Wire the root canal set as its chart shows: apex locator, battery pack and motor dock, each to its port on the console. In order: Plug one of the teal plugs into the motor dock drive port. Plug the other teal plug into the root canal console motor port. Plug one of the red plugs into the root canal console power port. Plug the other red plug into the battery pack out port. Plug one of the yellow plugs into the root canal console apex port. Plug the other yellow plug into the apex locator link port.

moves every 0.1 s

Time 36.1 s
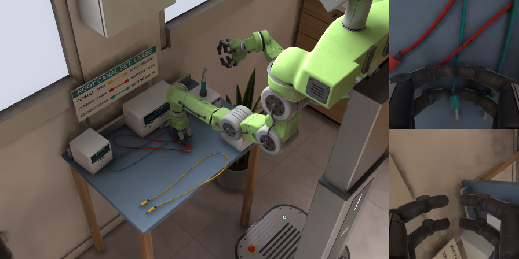C546 R530808660444567549530572437012t518486631i518514631m482514631r482486631e621788580 L482856580500600500436500577000t518508631i518495631m482487630r482514631e536778526

Li500505499
Lt500499499i500502499m500501500r500499500
Lt500492494i500513491m500511494r500488494
Lt500486489i500521483m500520488r500479487
Lt500484488i500523481m500521486r500478485
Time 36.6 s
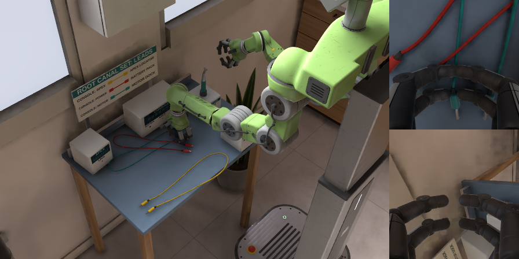C546 R530808660444567549530572437012t518486631i518514631m482514631r482486631e621788580 L482855580500600500436500577000t518506631i518497631m482488630r482512630e536778527

Lm500522485r500478485
Lt500485489i500522482
L501496500t500485488i500523481m500523484r500477484
L501492500t500484487i500525479m500525482r500475482
L500485500
